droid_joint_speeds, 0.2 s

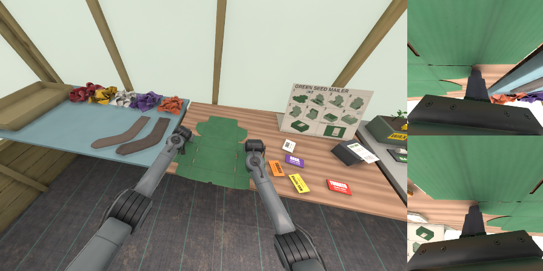R joints 40 4 -21 63 22 -70 0, 748 -245 19, 56 -24 -79, 15 97 -19, 0. L joints 58 -2 -26 33 -6 -54 16, 815 143 19, 60 6 -79, 15 97 19, 0. Torso joints 319. Base. Camera 239 5 672, 68 4 -74, 6 -100 0

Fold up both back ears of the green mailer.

[-0.12, 0.03, -0.10, 0.21, 0.09, -0.10, 0.01, 0.99, -0.36, 0.15, -0.02, 0.71, -0.03, -0.33, 0.06, 1.00, -0.001, 0.000, 0.000, 0.00]
